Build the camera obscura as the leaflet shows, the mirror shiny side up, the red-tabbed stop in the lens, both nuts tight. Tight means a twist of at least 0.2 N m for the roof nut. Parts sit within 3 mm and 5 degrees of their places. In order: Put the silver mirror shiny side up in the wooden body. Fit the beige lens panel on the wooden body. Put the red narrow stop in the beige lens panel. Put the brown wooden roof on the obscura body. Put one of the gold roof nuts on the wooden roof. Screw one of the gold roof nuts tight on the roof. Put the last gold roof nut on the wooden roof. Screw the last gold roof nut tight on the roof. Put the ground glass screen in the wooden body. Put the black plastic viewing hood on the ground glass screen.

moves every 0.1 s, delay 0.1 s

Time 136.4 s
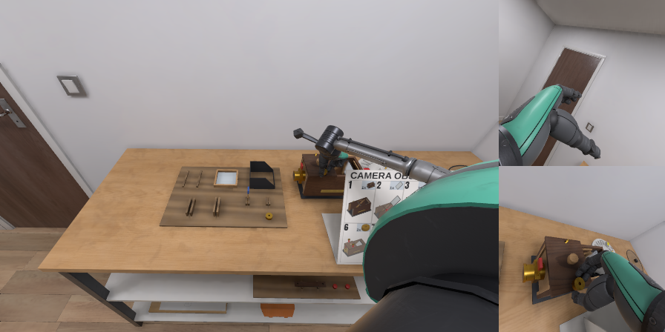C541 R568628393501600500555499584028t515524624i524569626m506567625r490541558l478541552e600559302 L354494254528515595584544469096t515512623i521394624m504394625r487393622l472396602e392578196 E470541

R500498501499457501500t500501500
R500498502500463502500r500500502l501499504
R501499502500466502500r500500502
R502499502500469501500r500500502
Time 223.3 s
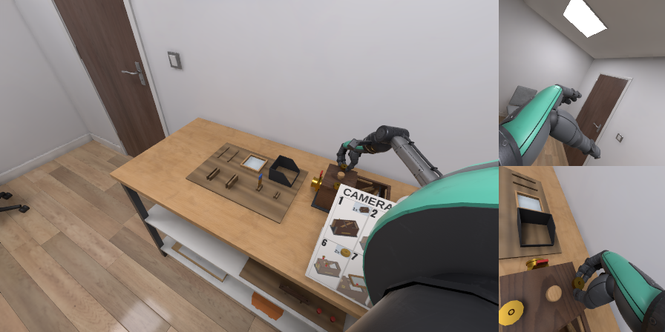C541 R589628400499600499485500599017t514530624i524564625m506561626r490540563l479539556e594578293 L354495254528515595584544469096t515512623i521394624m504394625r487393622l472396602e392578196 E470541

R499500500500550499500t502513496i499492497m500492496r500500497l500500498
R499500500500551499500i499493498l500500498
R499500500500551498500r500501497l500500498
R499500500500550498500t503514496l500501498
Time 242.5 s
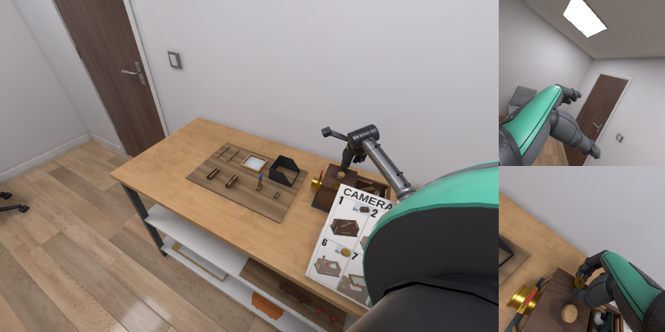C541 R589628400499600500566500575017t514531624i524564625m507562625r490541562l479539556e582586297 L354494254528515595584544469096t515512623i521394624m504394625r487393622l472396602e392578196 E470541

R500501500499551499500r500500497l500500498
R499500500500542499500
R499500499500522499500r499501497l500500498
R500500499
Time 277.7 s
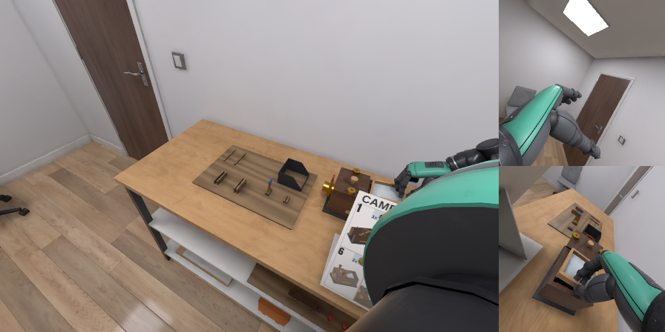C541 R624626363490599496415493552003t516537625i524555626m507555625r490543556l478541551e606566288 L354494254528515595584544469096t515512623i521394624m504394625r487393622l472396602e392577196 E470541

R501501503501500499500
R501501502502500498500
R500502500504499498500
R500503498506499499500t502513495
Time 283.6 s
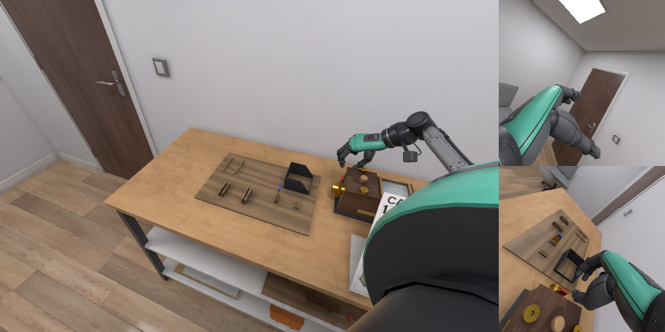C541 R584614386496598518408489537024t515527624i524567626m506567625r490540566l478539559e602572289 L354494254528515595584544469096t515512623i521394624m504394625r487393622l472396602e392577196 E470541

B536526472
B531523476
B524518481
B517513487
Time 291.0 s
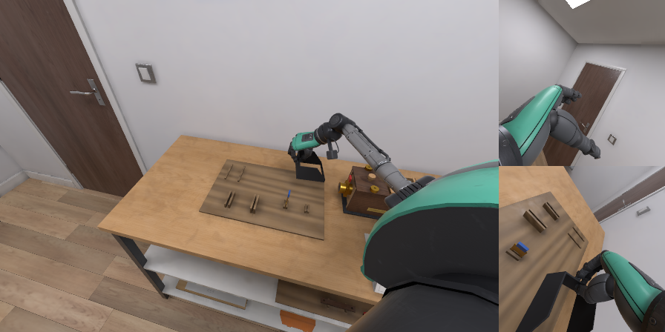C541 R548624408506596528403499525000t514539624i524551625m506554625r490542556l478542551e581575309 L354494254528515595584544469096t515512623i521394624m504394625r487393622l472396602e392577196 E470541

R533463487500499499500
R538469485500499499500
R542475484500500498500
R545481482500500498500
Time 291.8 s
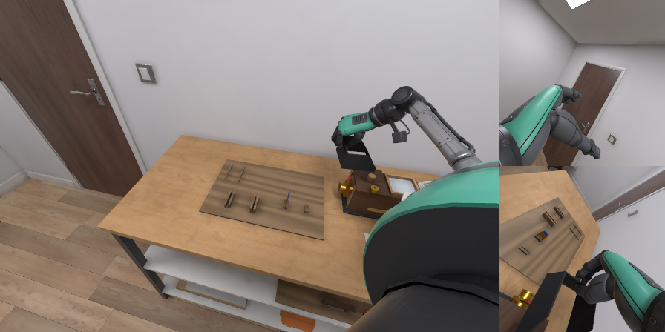C541 R581602394511595530403503524000t515539624i524551625m506554625r490543556l478542551e602566295 L354494254528515595584544469096t515512623i521394624m504394625r487393622l472396602e392577196 E470541

R549504480500500498500
R549507480501500498500
R548510480500500498500
R544515482500500497500e506499489
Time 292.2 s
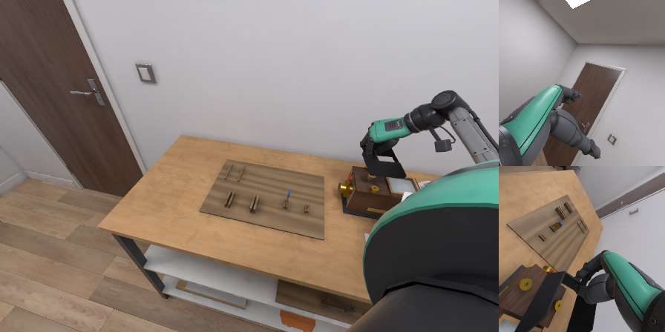C541 R602603385513594532403505524000t515539624i524551625m506553624r490543556l478542551e605568287 L354494254528515595584544469096t515512623i521394624m504394625r487393622l472396602e392577196 E470541

R538519485
R527520489
R512518495500500499500
R503514498
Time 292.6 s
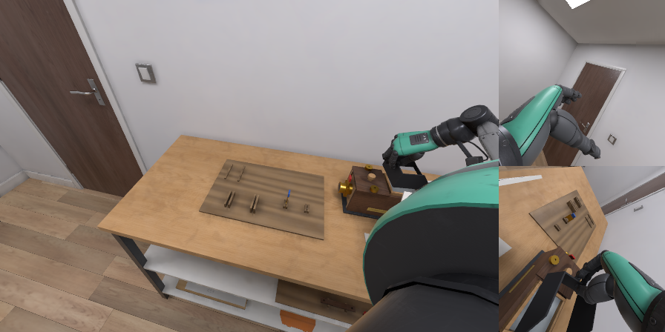C541 R618610379514594532403507524000t515539624i524551625m506553624r490543556l478542551e606568284 L354494254528515595584544469096t515512623i521394624m504394625r487393622l472396602e392577196 E470541

hold
hold
hold
R500500500
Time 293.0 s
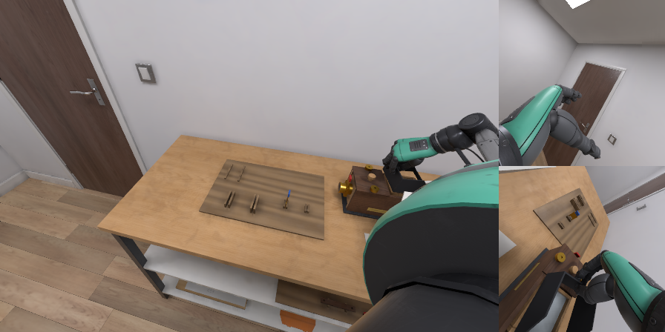C541 R619614379515593532403508524000t515539624i524551625m506553624r490543556l478542551e606569284 L354494254528515595584544469096t515512623i521394624m504394625r487393622l472396602e392577196 E470541

R500500501500501499500
R500500501500503498500
R499501501499505497500
R499502502499507495500
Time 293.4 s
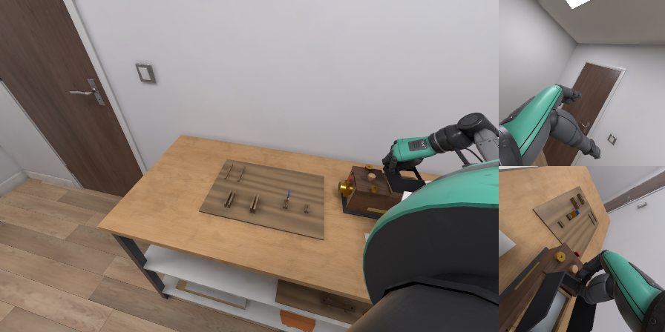C541 R619614379517593532404509525000t515539624i524551625m506553624r490543556l478542551e606569283 L354494254528515595584544469096t515512623i521394624m504394625r487393622l472396602e392577196 E470541

R499502502499507495500
R499502501500506496500
hold
R500500500500501499500
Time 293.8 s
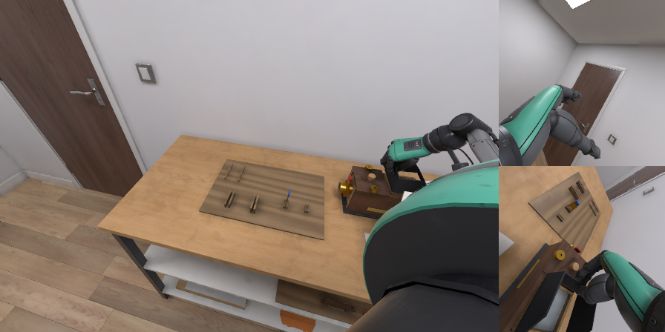C541 R619615379526592529407516535000t515539624i524551625m506553624r490543556l478542551e606570281 L354494254528515595584544469096t515512623i521394624m504394625r487393622l472396602e392577196 E470541

hold
hold
R500502501
R499505501500500499500
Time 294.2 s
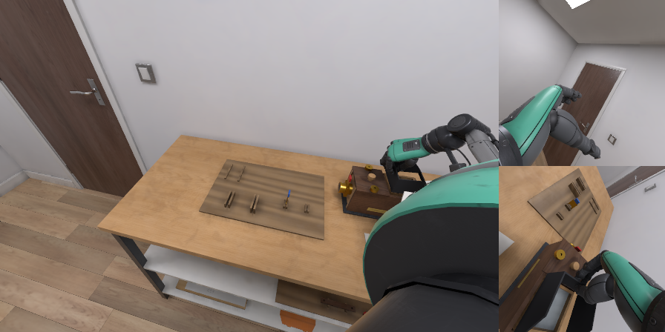C541 R619615379527592528408516535000t515539624i524551625m506553624r490543556l478542551e606570281 L354494254528515595584544469096t515512623i521394624m504394625r487393622l472396602e392577196 E470541

R499505500
R500504500
R501503500
R501503500
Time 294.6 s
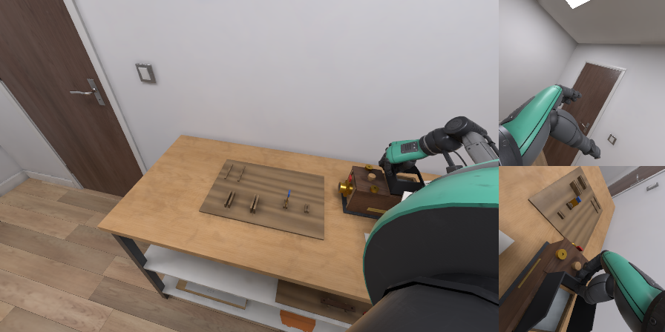C541 R619617380528592528408517536000t515539624i524551625m506553624r490543556l478542551e606571281 L354494254528515595584544469096t515512623i521394624m504394625r487393622l472396602e392577196 E470541

R502502501499501500500
R503501502
R503501504498500501500
R503502505497500501500
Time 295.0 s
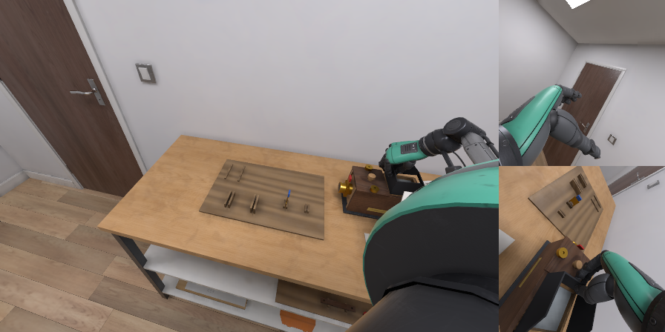C541 R620618380528592527408517536000t515539624i524551625m506553624r490543556l478542551e606570282 L354494254528515595584544469096t515512623i521394624m504394625r487393622l472396602e392577196 E470541

R503501505496500501500
R502501503496500502500
R502501501498500503500
R502500499500500505500
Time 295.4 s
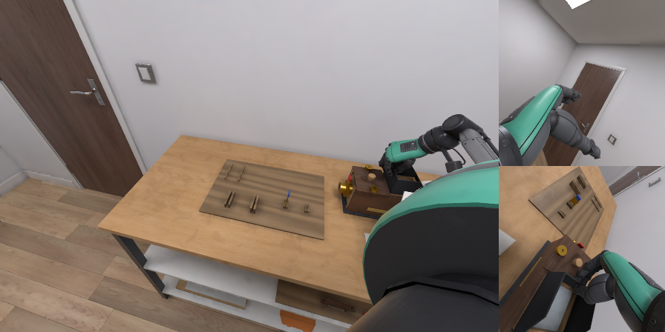C541 R621619382526594522408517535000t515538624i524551625m506553624r490543556l478542551e605567288 L354494254528515595584544469096t515512623i521394624m504394625r487393622l472396602e392577196 E470541

R501500498502500505500
R501500498502500504500
R500502498
R499502499
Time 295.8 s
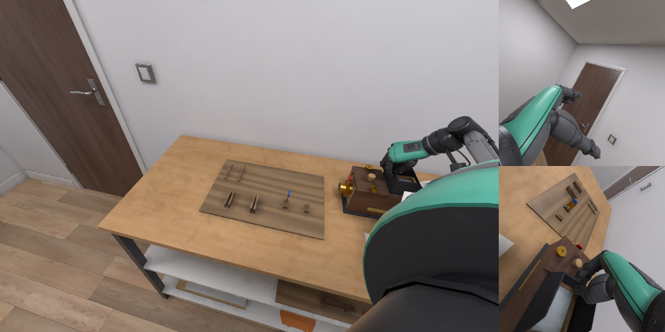C541 R621620381519595523407510535000t515538624i524551625m506553624r490543556l478542551e605568289 L354494254528515595584544469096t515512623i521394624m504394625r487393622l472396602e392577196 E470541

R499502500t501512496m500497499
R499501500
hold
hold
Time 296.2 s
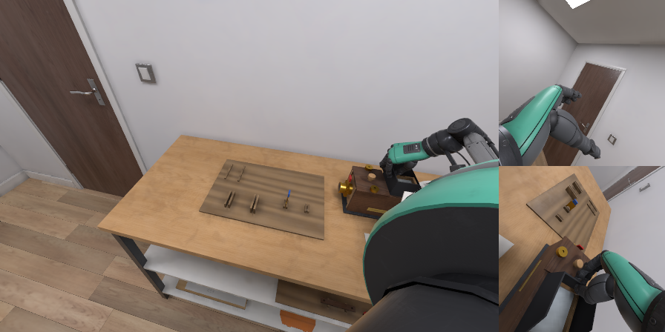C541 R621620381519595524407510535000t515539624i524551625m506553624r490543556l478542551e605568288 L354494254528515595584544469096t515512623i521394624m504394625r487393622l472396602e392577196 E470541

hold
R500501500t501506498i499497499m500498499
Rt501500500i500499500m500499500
Rt500499500i500501500m500501500
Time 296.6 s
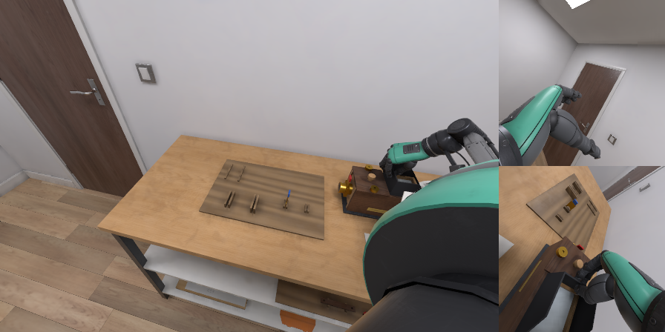C541 R621620381519595524407510535000t514538624i524552625m506553624r490543556l478542551e605568288 L354494254528515595584544469096t515512623i521394624m504394625r487393622l472396602e392577196 E470541

Rt500499500i500502500m500502500
Rt500499500i500503500m500503500
R501500500500500501500t500498500i500503500m500504500
Rt500494500i500509500m500506501r500498504l500498502
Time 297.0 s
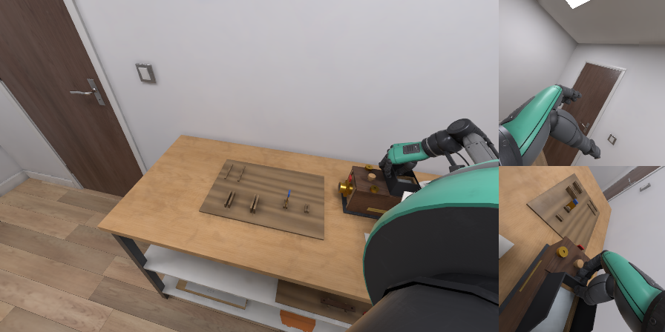C541 R621621381519595523407510535004t514536624i524554626m506556624r490543556l478542551e605568288 L354494254528515595584544469096t515512623i521394624m504394625r487393622l472396602e392577196 E470541

Rt501495500m500506501r500499503l501498503
Rt501497500r500498507l501498506
Rr500500504
Rr500500504
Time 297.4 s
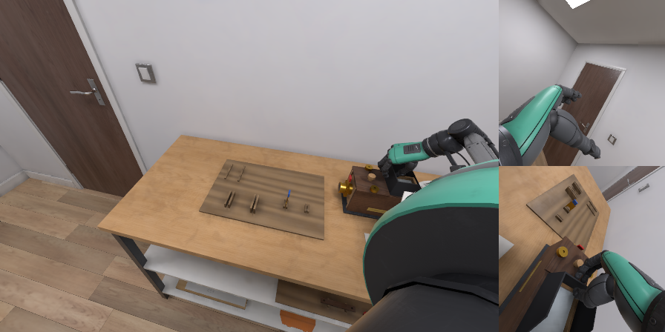C541 R621621381518595523407509535016t515531624i524562625m506562625r490541561l479539556e604568289 L354494254528515595584544469096t515512623i521394624m504394625r487393622l472396602e392577196 E470541

Rr500500502l500500502
Rr500500502l500500502
hold
Rr500499501
Rr500499501
hold
R500496500
R500489500r500500501
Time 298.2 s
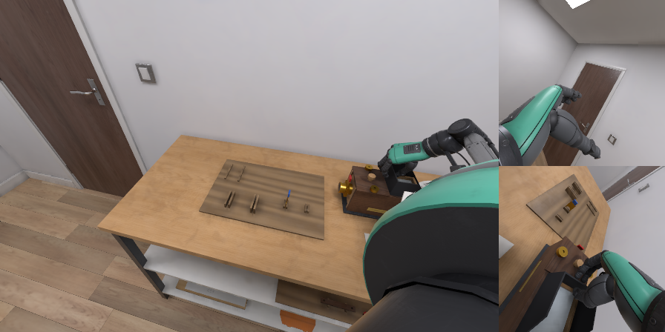C541 R621621381518595524407509535016t515531625i524562625m506562625r490540565l479539559e604568289 L354494254528515595584544469096t515512623i521394624m504394625r487393622l472396602e392577196 E470541

R499480500
R499472498
R495468494
R489468487
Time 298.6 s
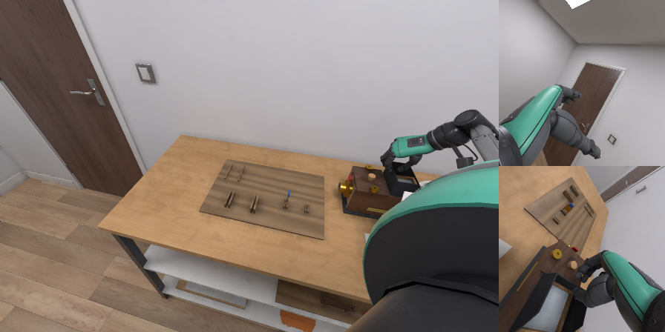C541 R620611381518595524407509535016t515531625i524562625m506562625r490540566l479539559e607566286 L354494254528515595584544469096t515512623i521394624m504394625r487393622l472396602e392577196 E470541

R485469479e506505478
R482469474e505506475
R481471474
R482474476
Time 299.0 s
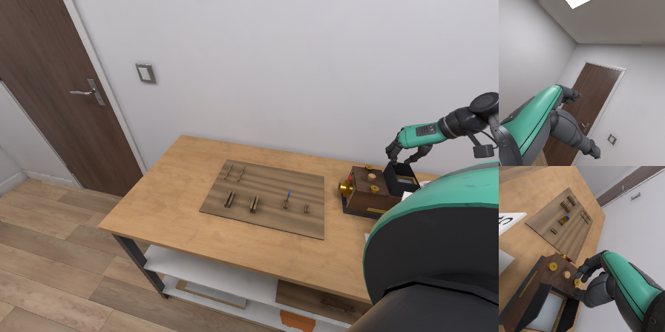C541 R615599373519595524407509535016t515531625i524562625m506562625r490540566l479539559e608569279 L354494254528515595584544469096t515512623i521394624m504394625r487393622l472396602e392577196 E470541

R485478480
R489484486
R493491492
hold
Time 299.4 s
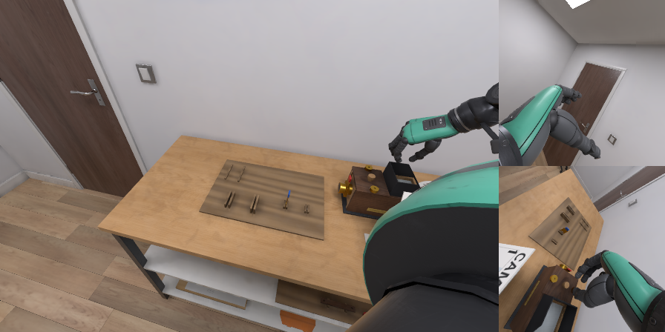C541 R608589364519595524407509535016t515531625i524562625m506562625r490540566l479539559e608572273 L354494254528515595584544469096t515512623i521394624m504394625r487393622l472396602e392577196 E470541

hold
hold
hold
hold
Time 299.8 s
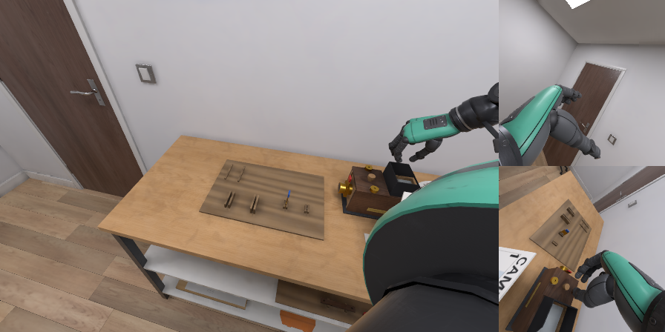C541 R607589363518595523407509535016t515531625i524562625m506562625r490540566l479539559e608572272 L354494254528515595584544469096t515512623i521394624m504394625r487393622l472396602e392577196 E470541

hold
hold
hold
hold
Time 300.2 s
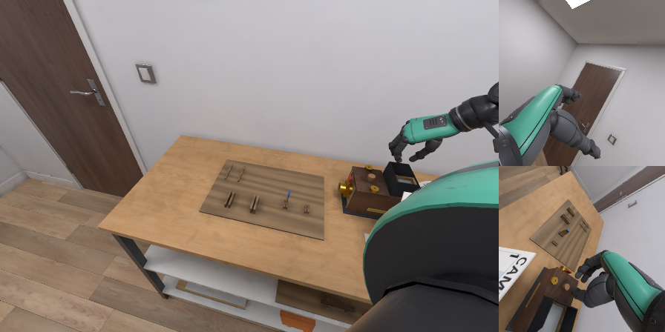C541 R607589363518595523407509535016t515531625i524562625m506562625r490540566l479539559e608572272 L354494254528515595584544469096t515512623i521394624m504394625r487393622l472396602e392577196 E470541

hold
hold
hold
hold
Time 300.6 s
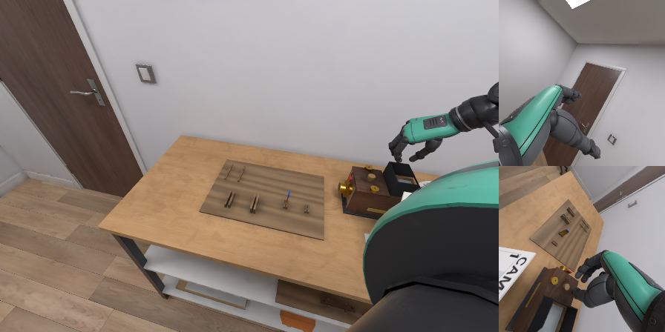C541 R607589363518595523407509535016t515531625i524562625m506562625r490540566l479539559e608572272 L354494254528515595584544469096t515512623i521394624m504394625r487393622l472396602e392577196 E470541

done
